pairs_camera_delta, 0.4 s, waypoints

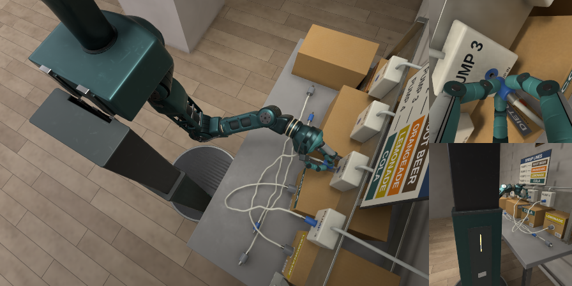R 365 66 759, 69 67 27, -39 3 92, 12, tips 0 -9 148, 14 8 150, -16 9 151. Base. Camera 1028, -11 -33 -94

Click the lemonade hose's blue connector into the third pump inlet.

position x=+9 y=+5 z=-3 grip=+9 thumb thumb_x=-1 thumb_y=+5 thumb_z=-2 index index_x=-42 index_y=-13 index_z=-36 middle middle_x=+42 middle_y=-17 middle_z=-39 | base forward=+0 left=+0 turn_left=+0.0
